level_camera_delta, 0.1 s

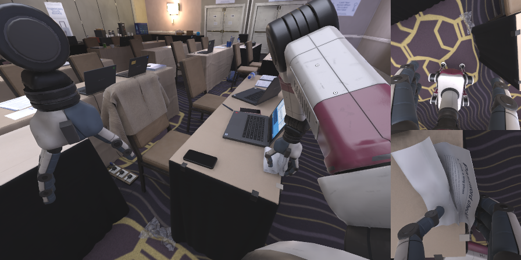R 351 500 472, -1 100 1, 89 2 -46, 42, tips 0 -31 145, 23 29 147, 0 29 146, -23 29 146. L -212 249 229, 0 100 0, 80 0 60, 126, tips 0 76 145, 23 -74 147, 0 -74 147, -23 -74 147. Camera 518, 0 55 83, 100 0 0

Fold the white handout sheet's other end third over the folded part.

R503503499504500507513t500488500i500505500m500505500r500505500 L500499500500500500500
